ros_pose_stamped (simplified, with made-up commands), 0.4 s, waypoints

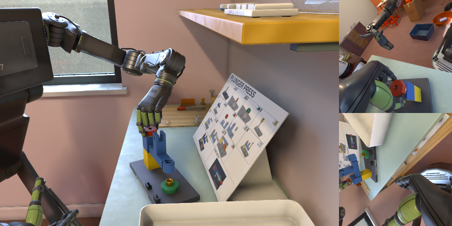R 402 -178 102, -37 91 17, 34 30 -89, 96, tips 15 -12 123, 21 106 124, 4 106 125, -13 107 122, -28 104 102. L 471 142 151, 0 0 -100, 19 98 0, 26, tips 16 -18 124, 14 -76 125, 6 -43 67, -9 -40 60, -21 -40 54. Base. Camera 859 -512 504, -41 84 -37, 90 43 -3
right_pose: {position: {x: 0.4021, y: -0.1780, z: 0.1015}, orientation: {x: -0.589, y: -0.261, z: -0.024, w: 0.765}}
right_gripper: {position: 0.0960}
right_thumb: {thumb_x: 0.0149, thumb_y: -0.0120, thumb_z: 0.1231}
right_index: {index_x: 0.0211, index_y: 0.1056, index_z: 0.1242}
right_middle: {middle_x: 0.0040, middle_y: 0.1063, middle_z: 0.1253}
right_ring: {ring_x: -0.0125, ring_y: 0.1067, ring_z: 0.1216}
right_little: {little_x: -0.0281, little_y: 0.1044, little_z: 0.1022}
left_pose: {position: {x: 0.4707, y: 0.1418, z: 0.1508}, orientation: {x: -0.095, y: -0.995, z: 0.000, w: 0.002}}
left_gripper: {position: 0.0264}
left_thumb: {thumb_x: 0.0161, thumb_y: -0.0182, thumb_z: 0.1244}
left_index: {index_x: 0.0141, index_y: -0.0762, index_z: 0.1255}
left_middle: {middle_x: 0.0062, middle_y: -0.0430, middle_z: 0.0673}
left_ring: {ring_x: -0.0094, ring_y: -0.0396, ring_z: 0.0599}
left_little: {little_x: -0.0214, little_y: -0.0396, little_z: 0.0541}
base: {forward: 0.0000, left: 0.0000, turn_left: 0.000}

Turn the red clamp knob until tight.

right_pose: {position: {x: 0.4019, y: -0.1776, z: 0.1017}, orientation: {x: -0.590, y: -0.261, z: -0.024, w: 0.764}}
left_pose: {position: {x: 0.4704, y: 0.1434, z: 0.1506}, orientation: {x: 0.239, y: -0.971, z: -0.002, w: 0.000}}
left_gripper: {position: 0.0326}
left_thumb: {thumb_x: 0.0151, thumb_y: -0.0142, thumb_z: 0.1244}
left_index: {index_x: 0.0152, index_y: -0.0791, index_z: 0.1254}
left_middle: {middle_x: 0.0062, middle_y: -0.0439, middle_z: 0.0737}
left_ring: {ring_x: -0.0094, ring_y: -0.0395, ring_z: 0.0628}
left_little: {little_x: -0.0215, little_y: -0.0395, little_z: 0.0579}
base: {forward: 0.0001, left: 0.0000, turn_left: 0.000}
